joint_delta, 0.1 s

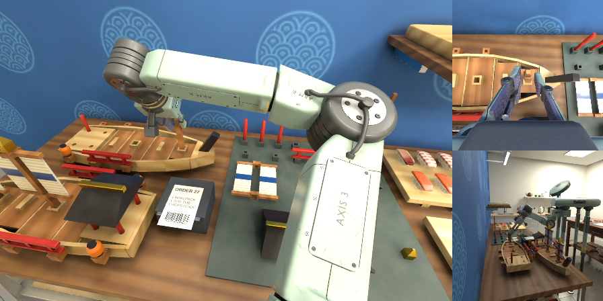R joints 4 112 -76 108 -101 94 -94, 613 410 168, 55 19 -81, 33 -94 0, 25. Torso joints 619. Base. Head 29 40. Camera 231 41 498, 67 37 -65, 48 -88 0

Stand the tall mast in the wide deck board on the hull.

R509523535511534524507505 B500500500 E500500
